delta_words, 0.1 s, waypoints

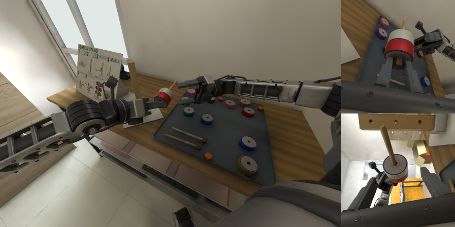R 37 243 382, -98 7 -20, 2 97 24, 84. L -48 247 322, 66 35 67, 73 -49 -47, 22. Base. Head -23 42. Camera 416, 0 67 74, 100 0 0

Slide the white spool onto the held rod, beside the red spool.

R right 10 down 4 away 8 tipaway 4 cw 7 tipright 10 close 1 L left 10 near 5 tipaway 0 close 22 B500500500 E499500
